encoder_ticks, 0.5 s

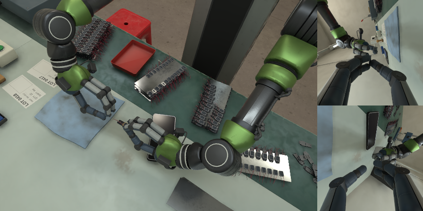R joints 7 -7 89 25 -68 -117, 445 -100 113, 4 86 -50, -41 47 78, 15, tips 0 -17 145, 12 16 146, -12 16 147. L joints -3 0 61 66 -57 -129, 441 -18 110, 8 -99 6, 33 -3 -94, 0, tips 0 8 145, 12 -7 146, -12 -7 146. Torso joints 747. Camera 637 151 621, -49 -25 -84, -56 82 9
2126,1969,3065,2332,1271,711,15,0,-17,145,12,16,146,-12,16,147,2018,2050,2736,2802,1401,584,0,0,8,145,12,-7,146,-12,-7,146,747

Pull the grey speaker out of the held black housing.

2124,1949,3116,2326,1245,728,16,0,-16,145,12,16,146,-12,16,147,2018,2050,2737,2802,1400,584,0,0,2,142,12,-2,144,-12,-1,144,747
